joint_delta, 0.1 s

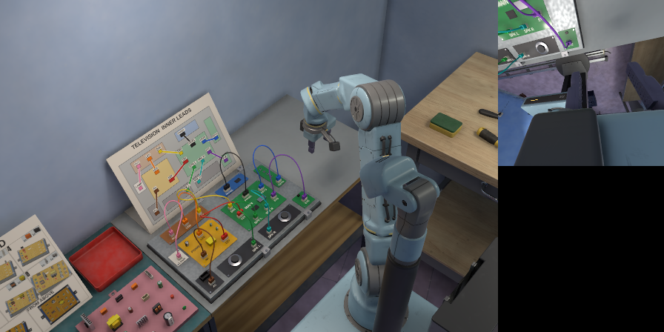R joints 43 21 16 109 -20 55 -38, 465 -223 229, 6 0 -100, 0 -100 0, 60. Torso joints 573. Base. Camera -267 681 1343, 53 -46 -71, -71 -70 -7

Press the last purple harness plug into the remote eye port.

R486512492463467564493500 B500500500
